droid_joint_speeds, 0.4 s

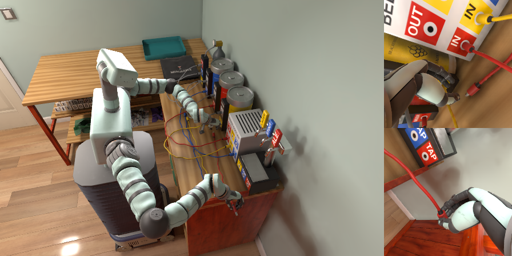R joints 48 92 -55 115 64 -66 66, 492 -430 113, 0 -32 -95, 100 2 0, 10, tips 13 29 103, 21 52 105, 6 52 105. L joints 71 34 -69 95 62 -110 103, 562 96 69, 7 32 -95, -100 3 -6, 20, tips 12 -23 104, 20 -55 105, 5 -56 105. Torso joints 236. Base. Camera 212 -847 1114, 15 67 -72, 97 -23 -1

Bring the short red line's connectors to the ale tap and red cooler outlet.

[0.00, 0.00, 0.00, 0.00, 0.00, 0.00, 0.00, 1.00, 0.002, 0.001, 0.002, 0.000, 0.000, 0.000, 0.000, 0.000, 0.000, -0.10, 0.01, -0.14, -0.06, -0.36, 0.54, -0.40, 0.75, 0.000, 0.000, 0.000, 0.000, 0.000, 0.000, 0.000, 0.000, 0.000, 0.001, 0.000, 0.000, 0.000]
